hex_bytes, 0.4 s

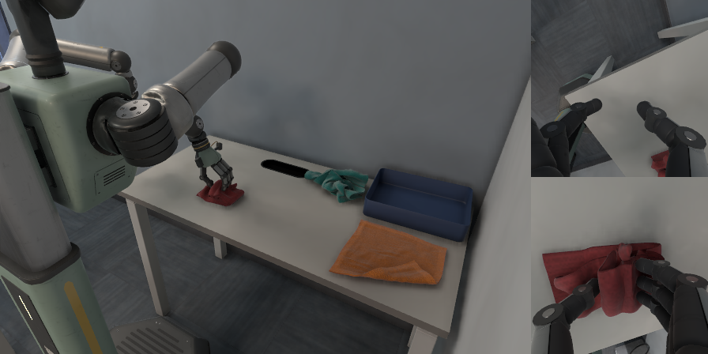R -177 681 1071, 33 93 -14, 87 -36 -35, 41, tips 0 -30 145, 23 28 146, 0 28 147, -23 28 147. L -504 592 1243, 0 100 0, 88 0 47, 42, tips 0 31 145, 23 -103 129, 0 -29 147, -23 -103 129. Base. Camera 726, -1 52 85, 100 1 0

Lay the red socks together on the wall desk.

8037EA71FA6B8017FFD618008AE7D98007AC7F68007AA7F38007A87F48037FE802800800800AA8800800800800800800800800800800800800800800800
